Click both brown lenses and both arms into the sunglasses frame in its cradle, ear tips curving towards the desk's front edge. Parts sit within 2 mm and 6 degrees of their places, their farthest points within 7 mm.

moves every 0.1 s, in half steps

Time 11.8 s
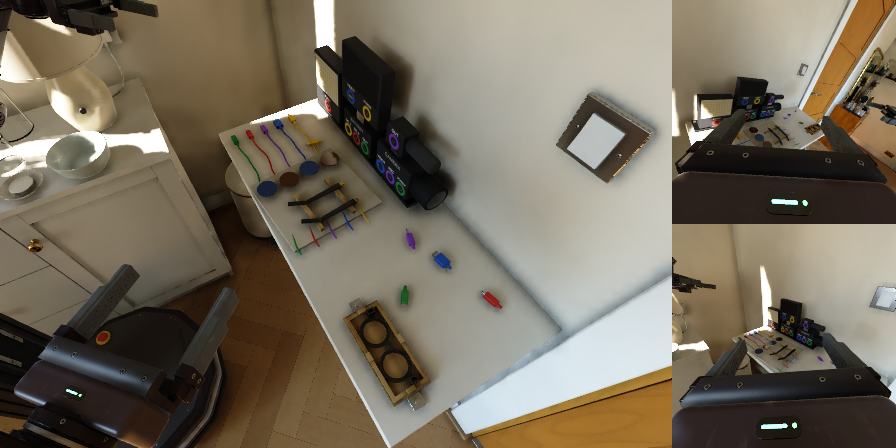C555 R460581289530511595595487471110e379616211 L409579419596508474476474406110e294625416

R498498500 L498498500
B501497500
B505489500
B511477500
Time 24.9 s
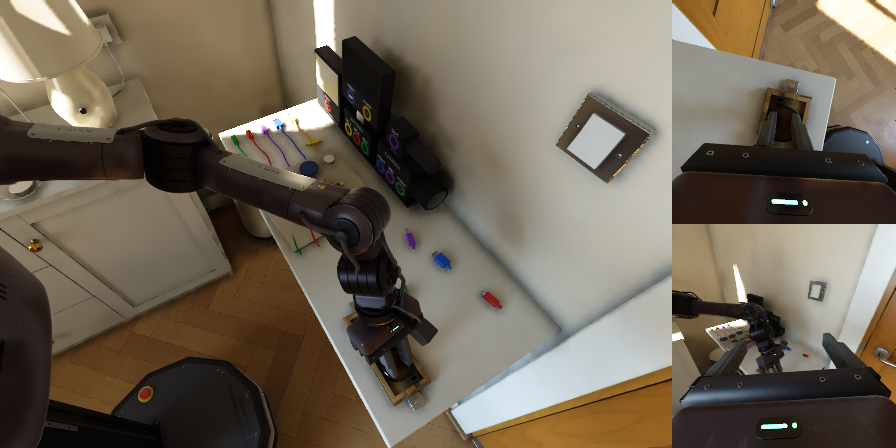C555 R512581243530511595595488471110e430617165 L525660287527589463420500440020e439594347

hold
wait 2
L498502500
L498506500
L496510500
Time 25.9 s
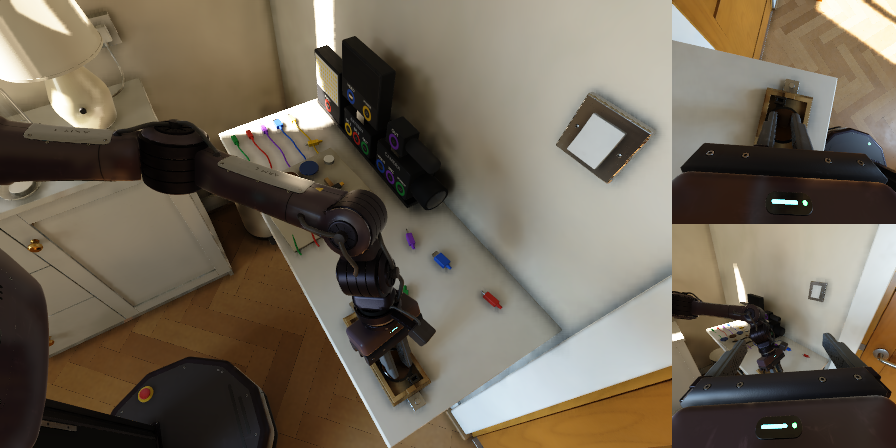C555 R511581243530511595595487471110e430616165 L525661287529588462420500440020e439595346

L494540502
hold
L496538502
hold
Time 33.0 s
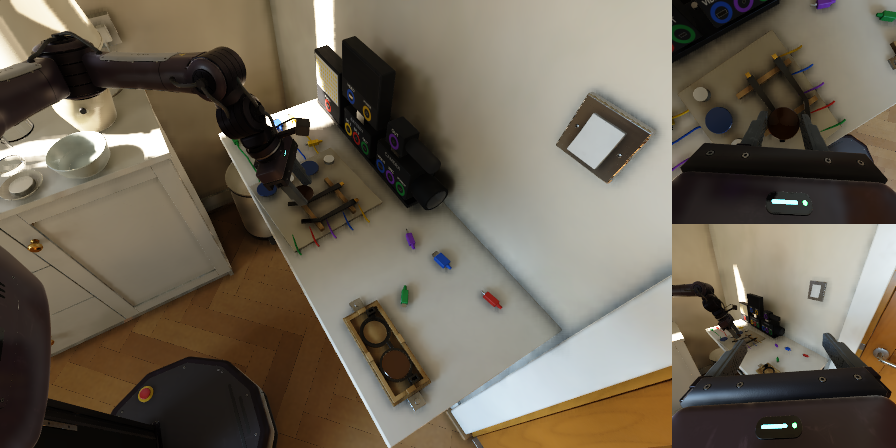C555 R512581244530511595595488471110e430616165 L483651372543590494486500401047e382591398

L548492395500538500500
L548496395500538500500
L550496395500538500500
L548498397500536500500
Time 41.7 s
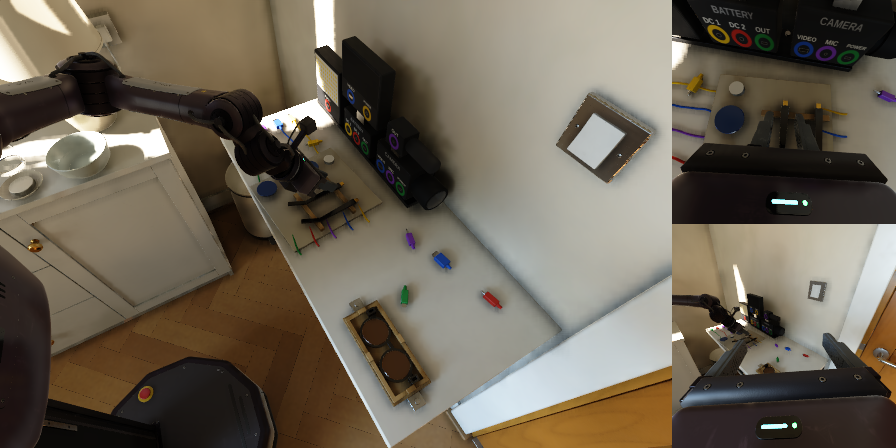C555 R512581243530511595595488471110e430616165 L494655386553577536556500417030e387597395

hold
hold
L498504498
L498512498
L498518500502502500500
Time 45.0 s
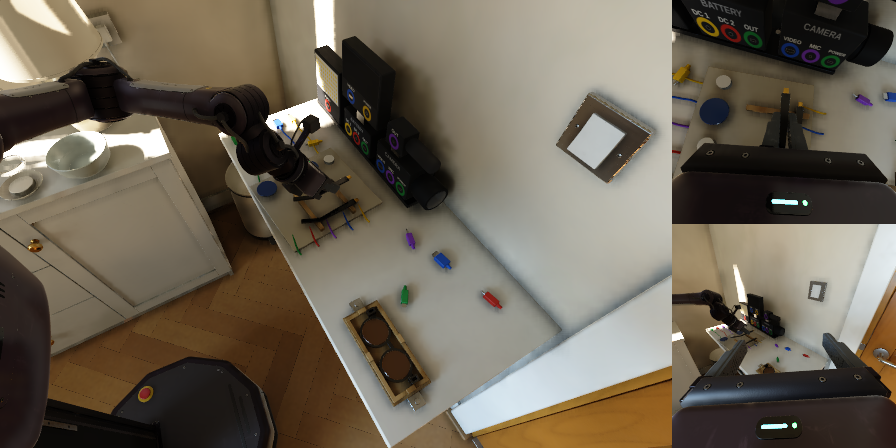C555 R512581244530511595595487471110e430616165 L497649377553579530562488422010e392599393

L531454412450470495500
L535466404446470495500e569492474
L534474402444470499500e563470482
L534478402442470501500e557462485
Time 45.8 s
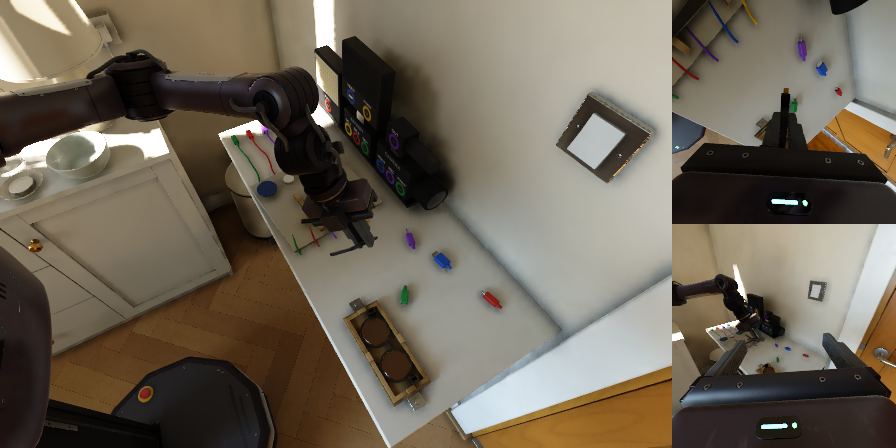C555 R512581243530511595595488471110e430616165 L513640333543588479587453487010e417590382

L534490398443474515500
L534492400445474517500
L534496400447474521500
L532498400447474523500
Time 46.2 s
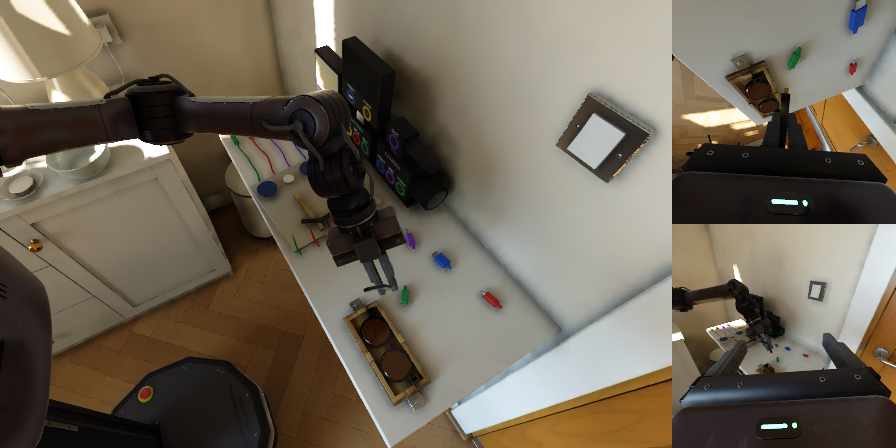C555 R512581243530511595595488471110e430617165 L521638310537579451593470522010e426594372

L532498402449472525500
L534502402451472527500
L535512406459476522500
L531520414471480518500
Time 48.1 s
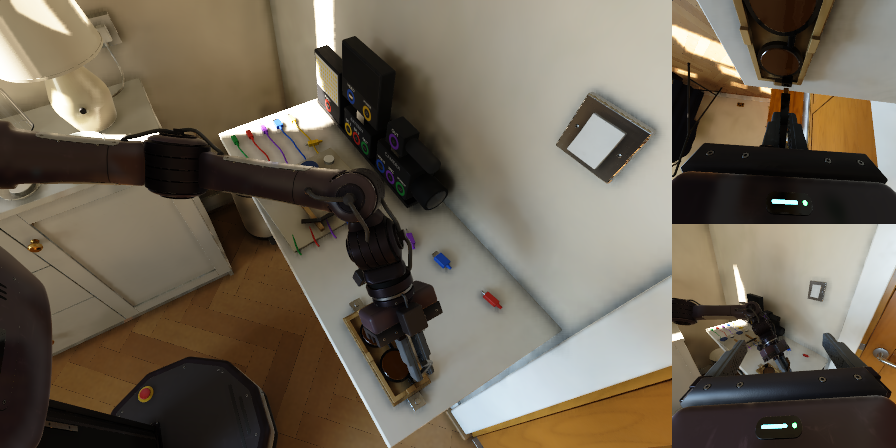C555 R512581243530511595595488471110e430617165 L531647281534565432588504548010e436601349

hold
hold
L492498502502500496500
L490500503504500492500
L492502502
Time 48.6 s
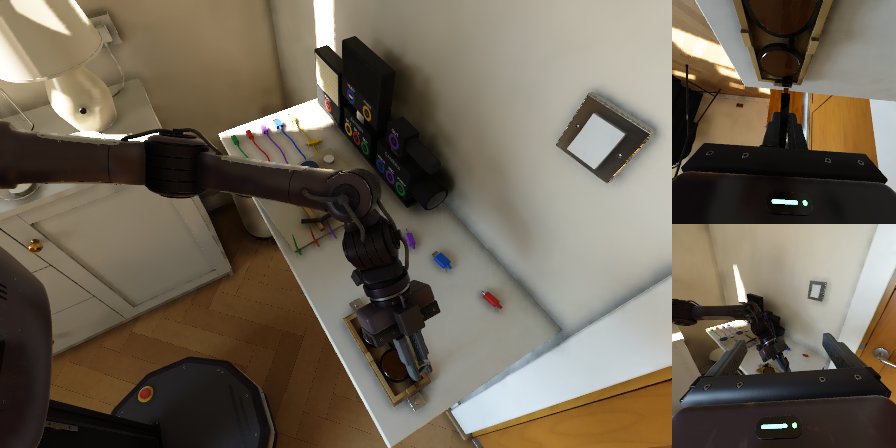C555 R512581243530511595595488471110e430617165 L531648282536565433588501548010e434603351

L496502500
L496504500
L496504500
L496504502
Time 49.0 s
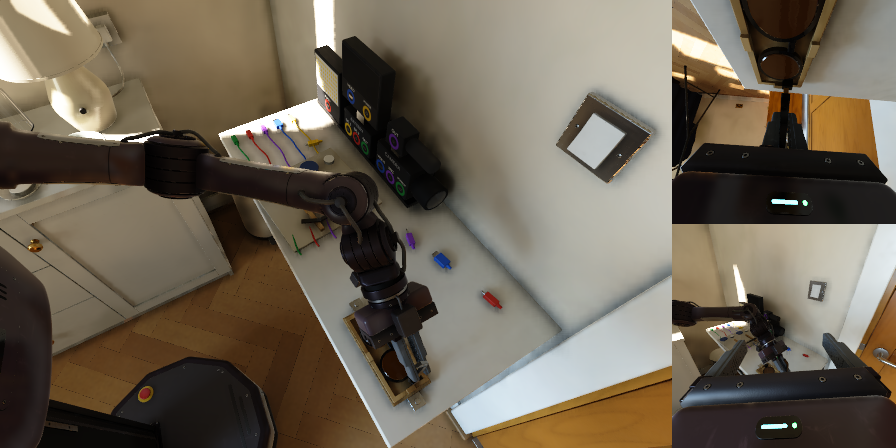C555 R512581243530511595595488471110e430617165 L530649281536565433588500548010e434604351

L496504502
hold
L498502500
hold
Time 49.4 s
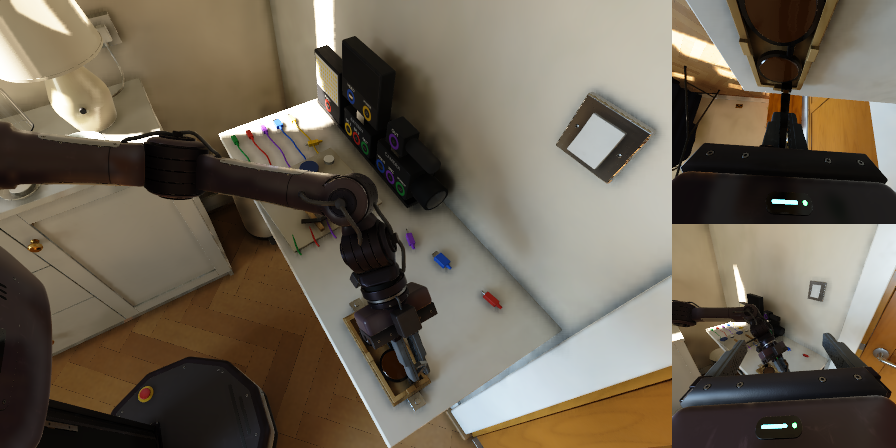C555 R512581243530511595595488471110e430617165 L531650282536565433588500548010e434604350

hold
hold
L496502500
L496508500
L496512500
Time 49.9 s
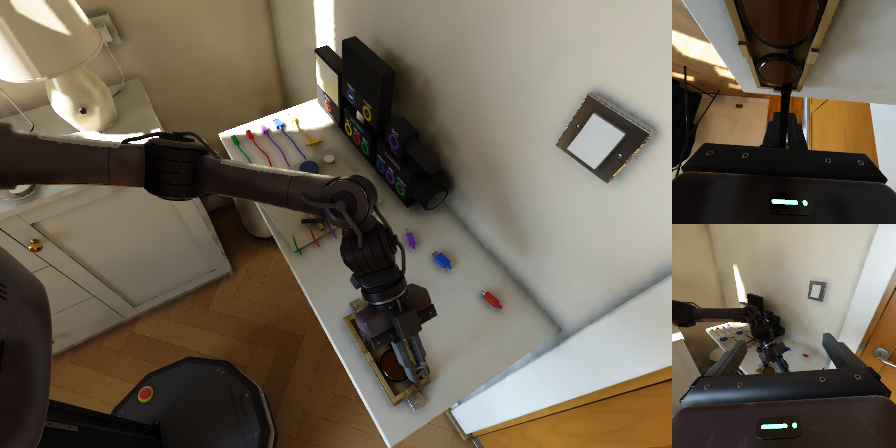C555 R512581243530511595595488471110e430617165 L531651281537565433588500548010e434604350

L496516502
L496522502
L496526502
L496528500502500502500
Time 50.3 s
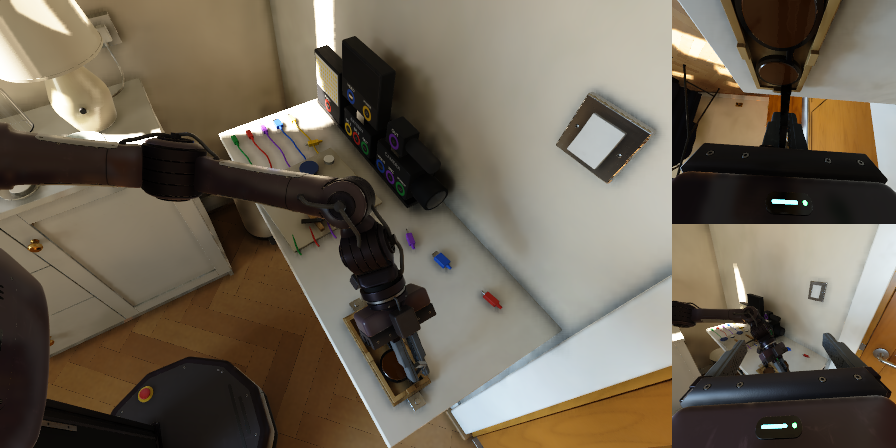C555 R511581243530511595595487471110e430616165 L531651282537564432588500548010e434605350

L496530500
hold
hold
L496522500
L496514500
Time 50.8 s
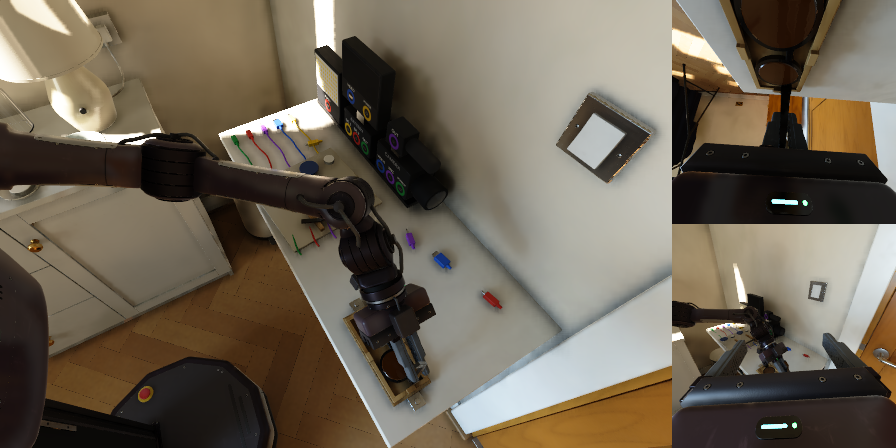C555 R511581243530511595595487471110e430616165 L531651282537563432588500548010e434605350

L496506500
L496500500
L496496500
L496492500
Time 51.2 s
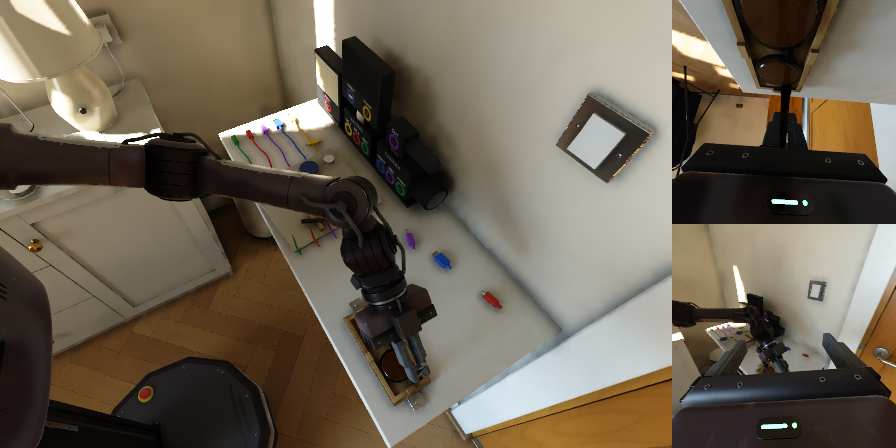C555 R512581243530511595595488471110e430617165 L531651281536565433588500548010e434605350

hold
L496494502
hold
hold
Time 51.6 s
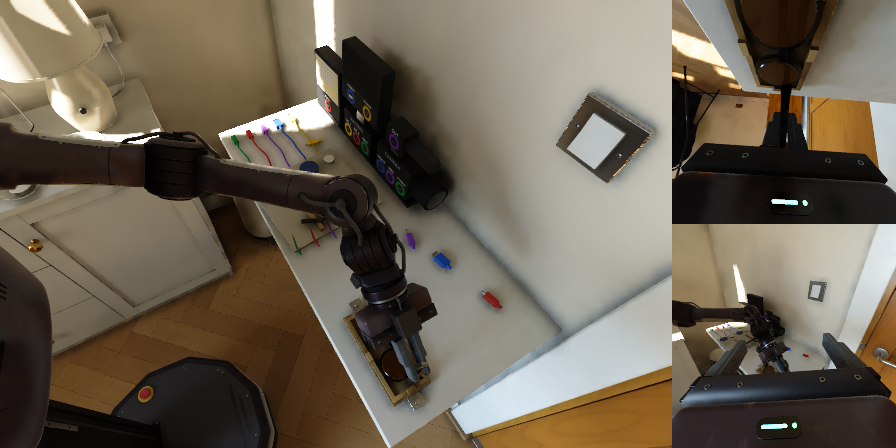C555 R512581243530511595595488471110e430617165 L531650282537565433588500548010e434604350

L496502500
L496504500500500500520
L496502500
hold
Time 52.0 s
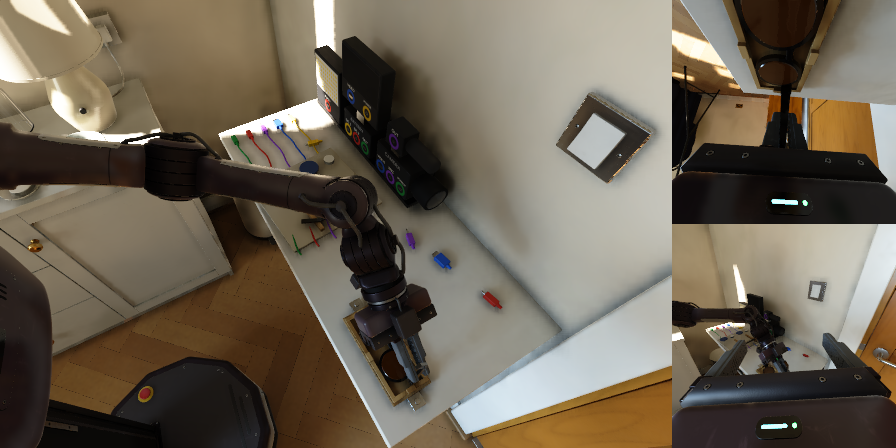C555 R512581243530511595595488471110e430617165 L531651282536565433588500548010e434605350

hold
hold
hold
L496498504
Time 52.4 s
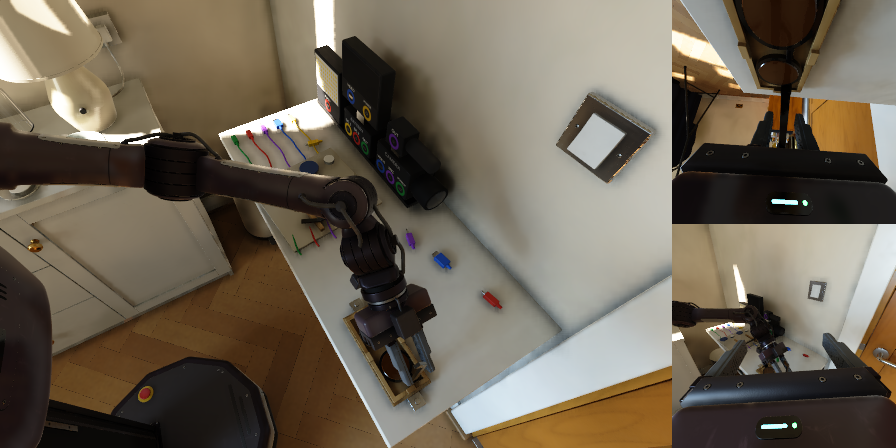C555 R512581243530511595595488471110e430617165 L530651282536565433588500548030e434605350

L491496513
L482494527
L471494552
L464492572502502498500
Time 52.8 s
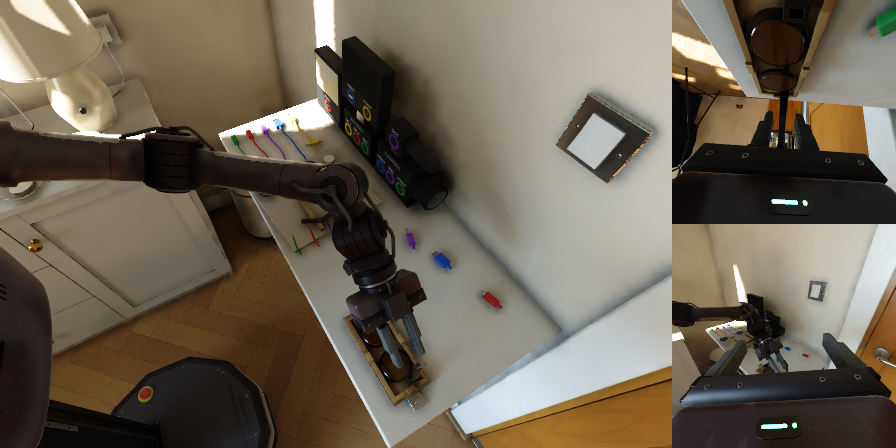C555 R512581243530511595595488471110e430617165 L527650290537565433588500548030e430606356

L457492593512508493500
L454492605523516489500
L458496607537524484500
L462498602549532479500
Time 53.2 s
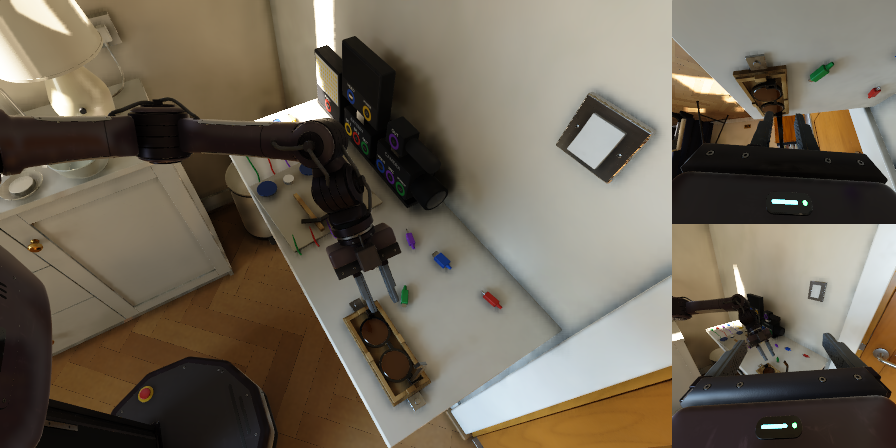C555 R512581244530511595595488471110e430617165 L518649313535575444592481533030e423604370

L466498598557534479500
L467500594561534480500
L469500590561534482500
L473500588561534484500
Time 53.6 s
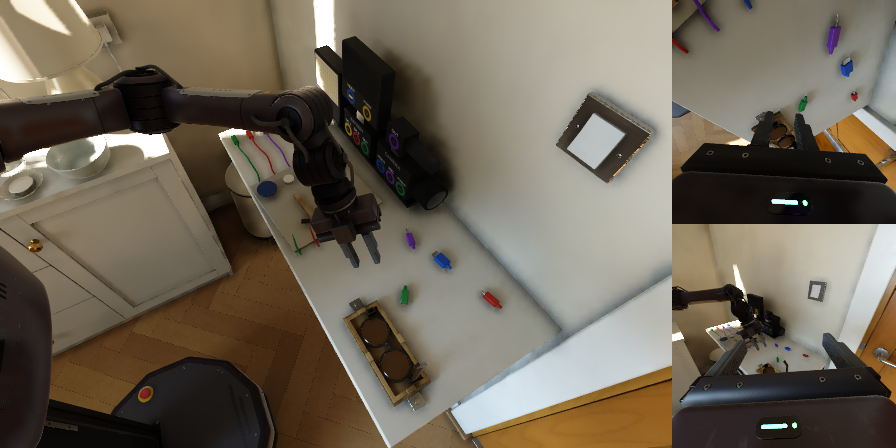C555 R512581243530511595595488471110e430617165 L512649334537589472591460494030e418595379

L475500586561534486500
L475500584561534486500
L477500581563534488500
L477500579564534490500
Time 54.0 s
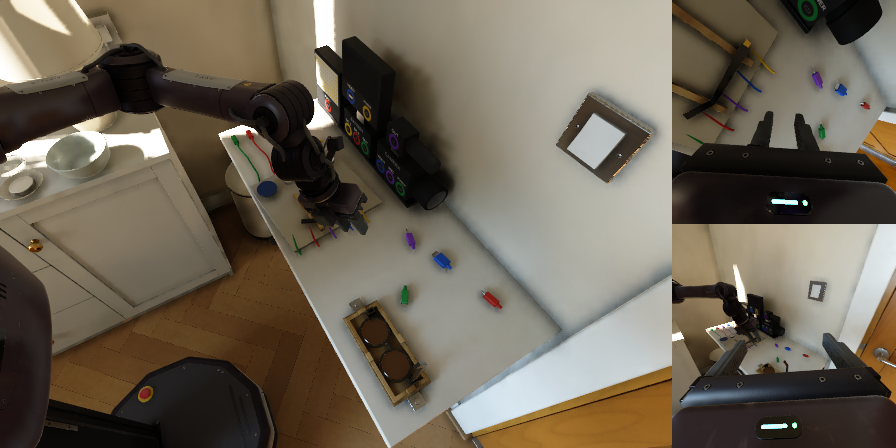C555 R512581243530511595595488471110e430617165 L507649352543590505580465451030e414588385

L478500577562536494500
L478502577562536496500
L478506571558536499500
L482510563550532499500
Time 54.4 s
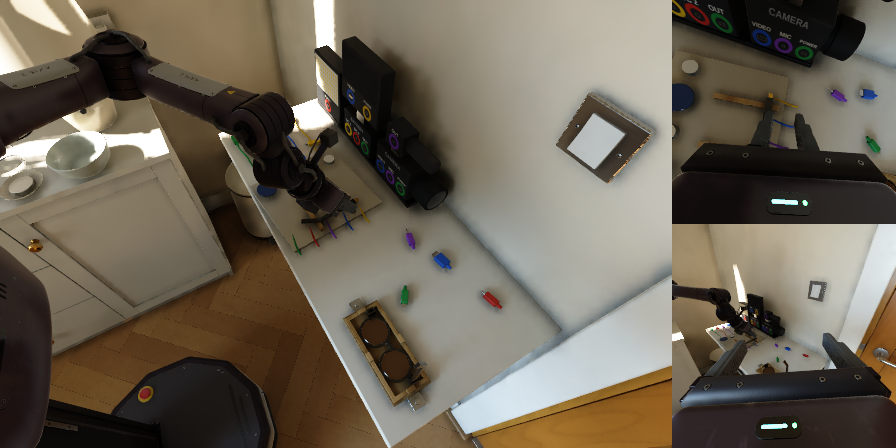C555 R512581243530511595595488471110e430617165 L503650368551580531561492421030e408585390

L485516547530520500500
L490518527512508499500
L495516512
L496512504
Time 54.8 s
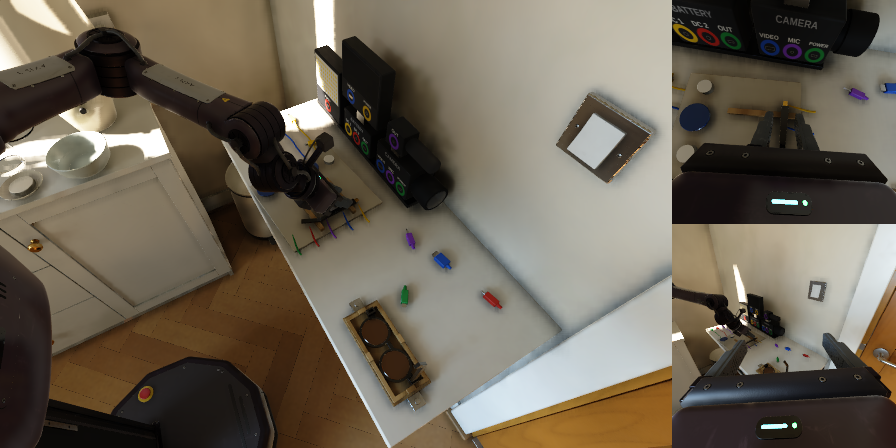C555 R512581243530511595595488471110e430616165 L502654374553577536556500417030e403585393

L496506500500500500500
L498500500
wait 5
L498498500
hold
hold
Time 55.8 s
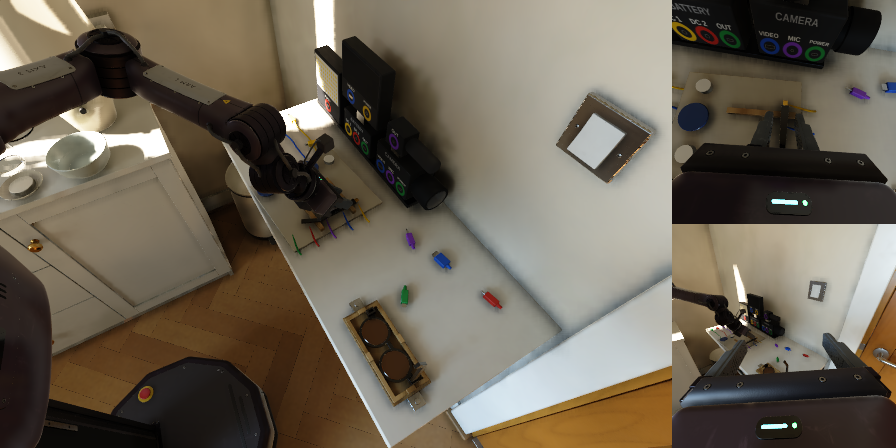C555 R512581243530511595595488471110e430616165 L502655374553577536556500417030e403585393

L498506500
L500512500
L500518500
L498522500
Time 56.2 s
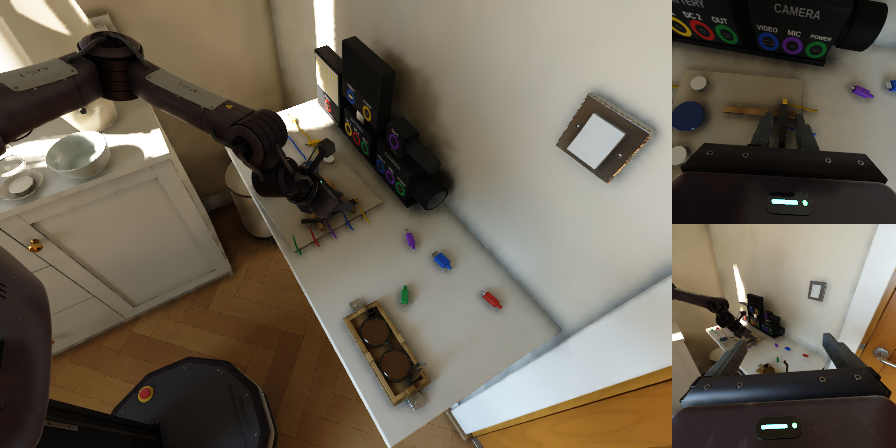C555 R512581243530511595595488471110e430616165 L503658374553577536556500417030e404586392

L498522500500502500500
L498518500
L496510500
L498504500
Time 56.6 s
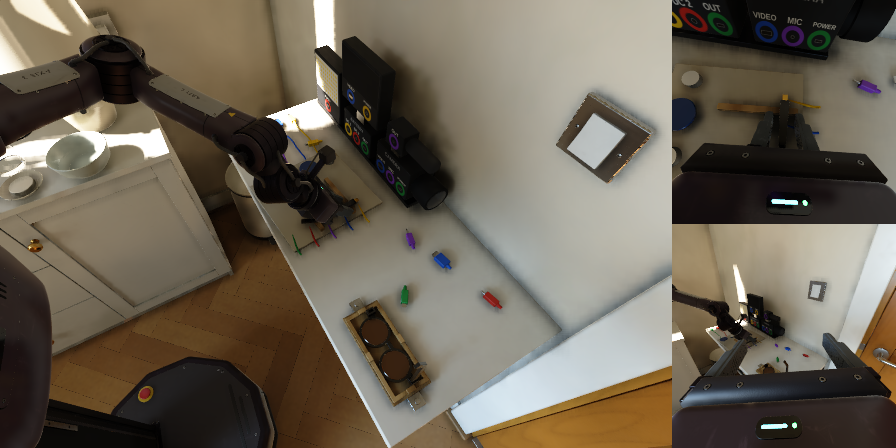C555 R512581243530511595595488471110e430616165 L502661373553577536555500417030e404587392

L498502500
hold
hold
L498498502500500500470
hold
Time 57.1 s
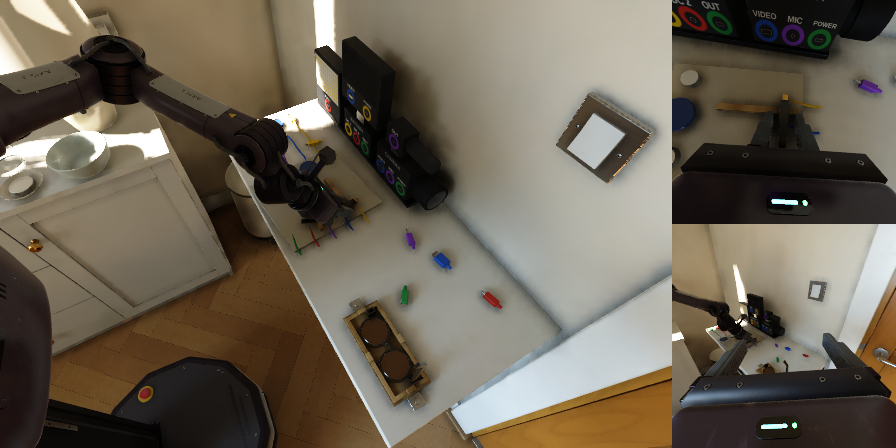C555 R512581243530511595595488471110e430616165 L503662374553577536555500417030e404588392

hold
hold
hold
hold
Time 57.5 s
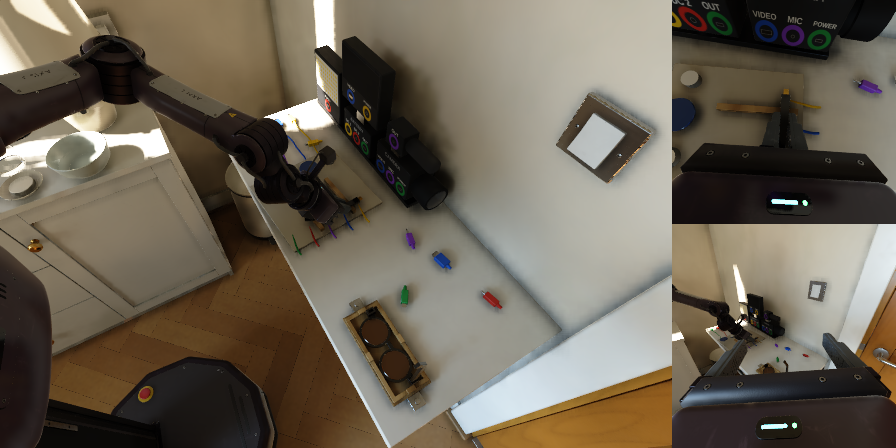C555 R512581243530511595595488471110e430616165 L503662374553577536555500417011e404588392

hold
L496500500
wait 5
L496502502
hold
hold
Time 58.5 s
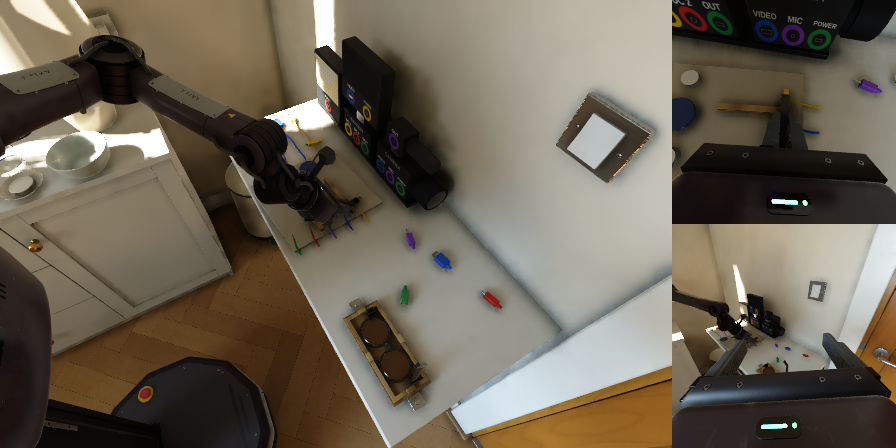C555 R512581243530511595595488471110e430616165 L502662373554577536555500417011e404588392

L498490500
L498474498498500500500
L500452492494496498500
L501440482488490499500
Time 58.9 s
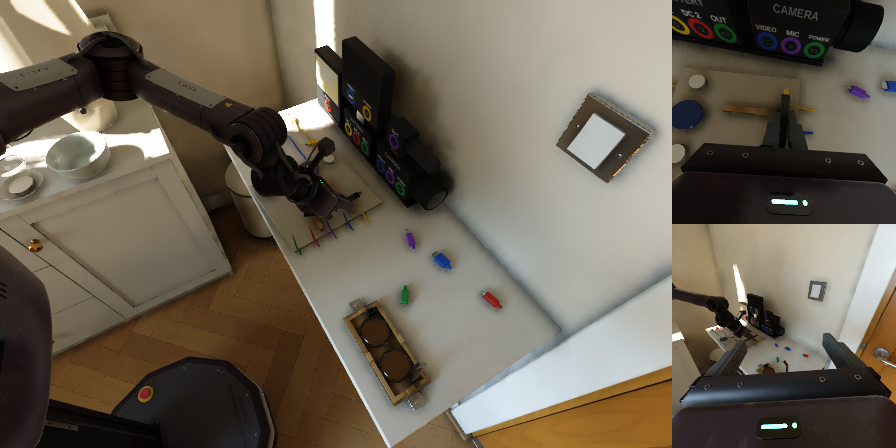C555 R512581244530511595595488471110e430616165 L502655372553578534557497418011e404586392

L506440464472480500500
L509446449454470501500
L509458441446464501500
L508470437444464503500e529494484
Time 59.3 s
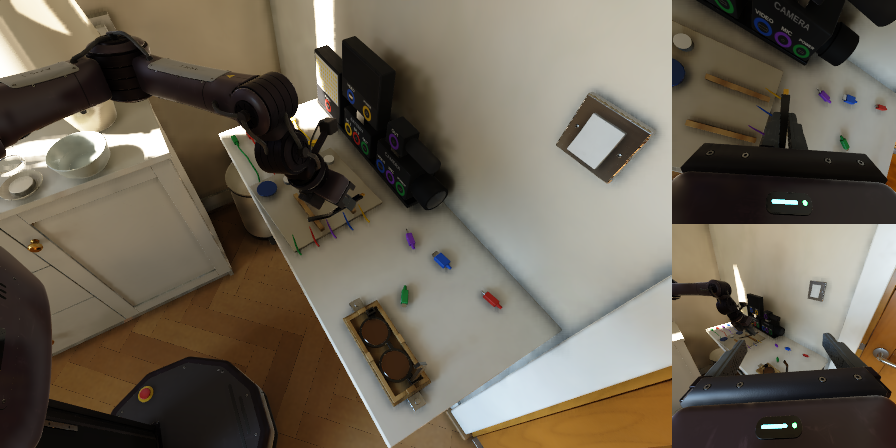C555 R512581243530511595595488471110e430616165 L505644361546587517574472439011e409585389

L508478437442466505500e525480489
L510480437440468507500e520474493
L510484433440468509500e516492491
L510486433441468511500e515512487
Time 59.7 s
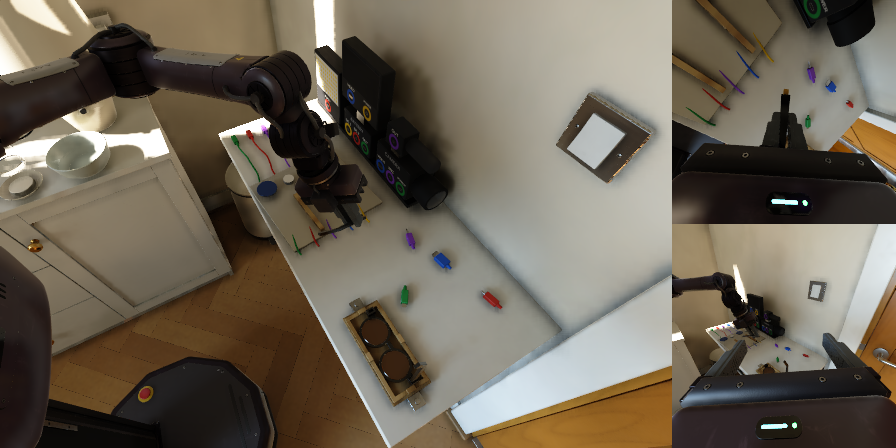C555 R512581243530511595595488471110e430616165 L507640346539591487588459476011e413582387

L510490433441468513500
L510490433443468515500
L510492435443470515500
L510494435443470517500
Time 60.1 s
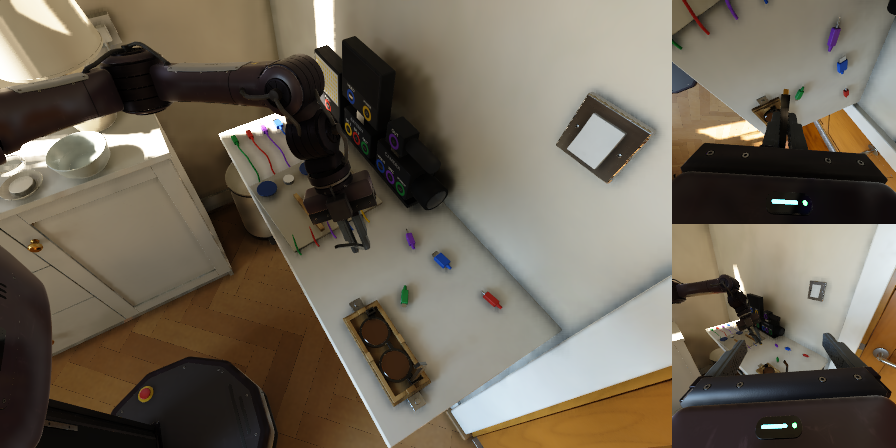C555 R512581243530511595595488471110e430616165 L510639331535583457594469515011e416588384

L510498435443468521500
L512502433445468521500
L514510435451468521500
L513516439459472518500
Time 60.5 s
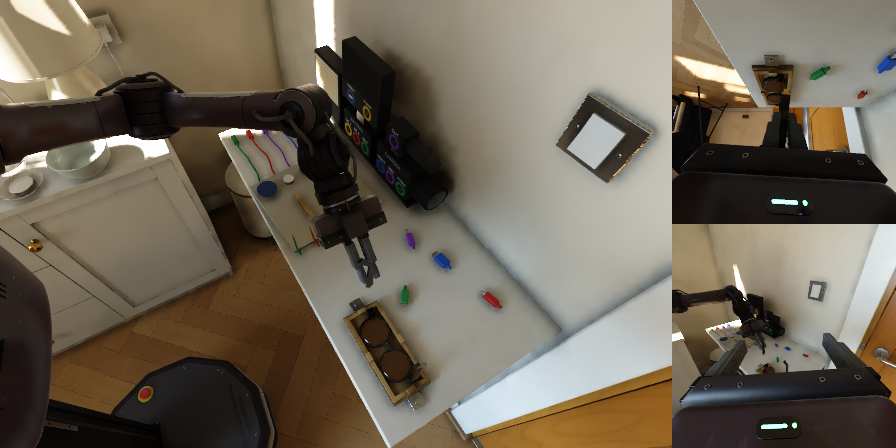C555 R512581243530511595595488471110e430616165 L513640316535568435589497545011e417598379

L507522455477484511500
L503526478492496502500
L500522492
L498516498
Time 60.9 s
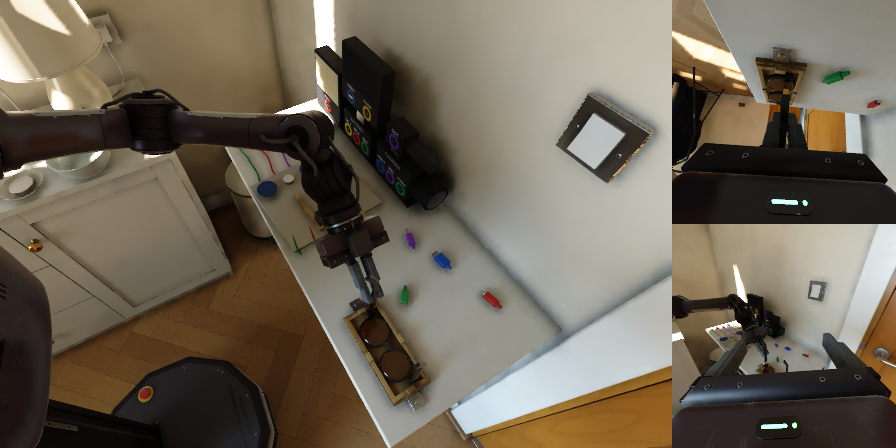C555 R512581243530511595595488471110e430616165 L514646311536564432587503549011e417604376

L498512500
L498508500
L496504500
L496502500
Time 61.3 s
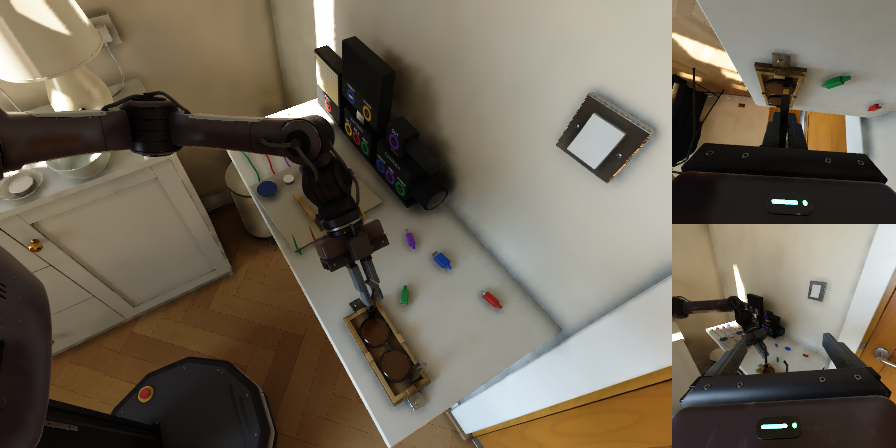C555 R512581243530511595595488471110e430616165 L514648311535564432587503548011e417604375

hold
L498500502
hold
hold
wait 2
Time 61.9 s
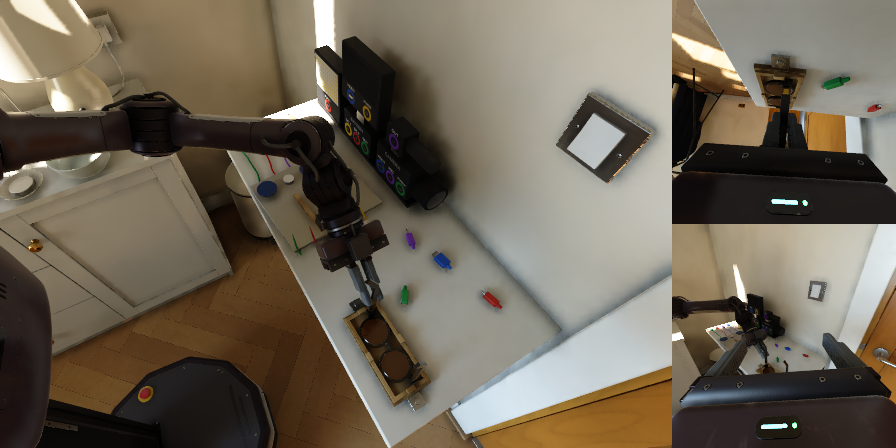C555 R512581243530511595595488471110e430616165 L514648311535564432587503548011e417604375

L496496500
hold
hold
hold
L496500502502500498500
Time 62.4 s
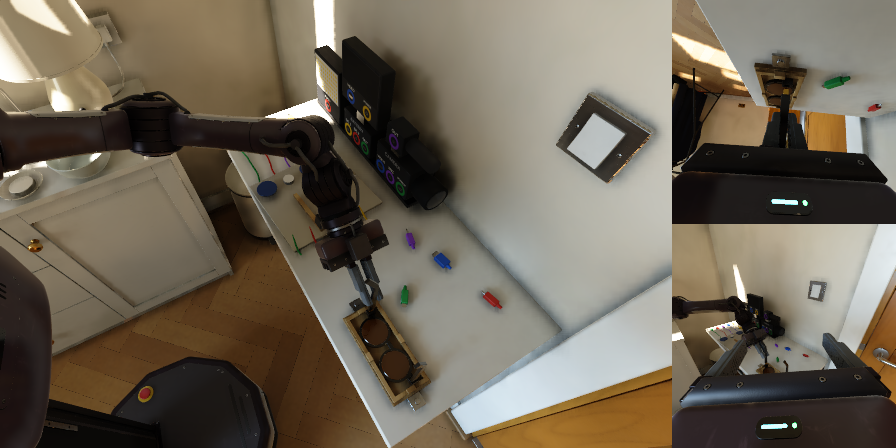C555 R512581243530511595595488471110e430616165 L514648311536564432587503548011e417604375

hold
L496502502502500498500
L496504502
L496504502
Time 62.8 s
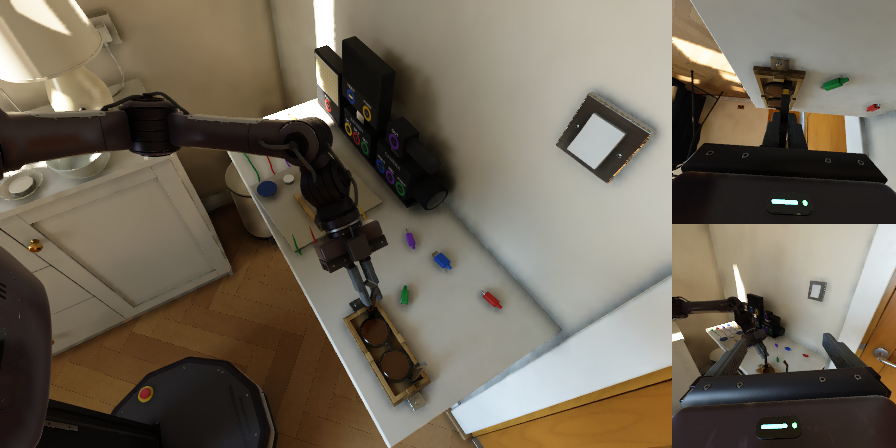C555 R512581243530511595595488471110e430616165 L514649311536565433587501548011e416605376

L496504500
L498504500
L498504500
L496502500
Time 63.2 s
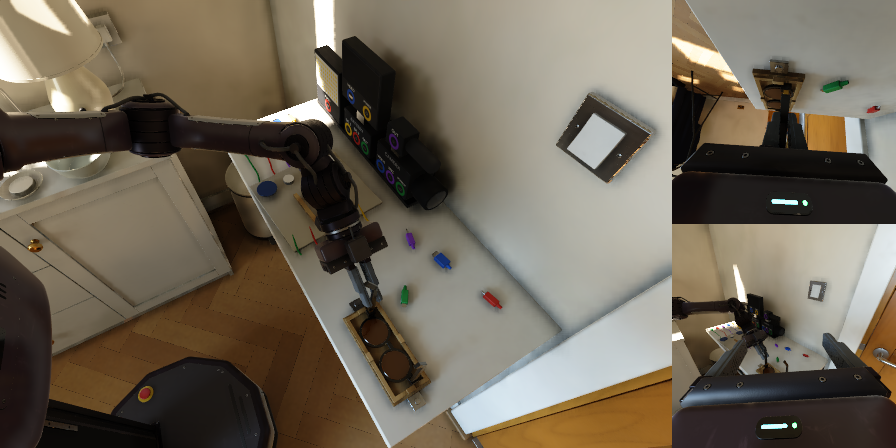C555 R512581243530511595595488471110e430616165 L514650311536565433587501548011e416605375

L496502500
hold
hold
hold
L498504500
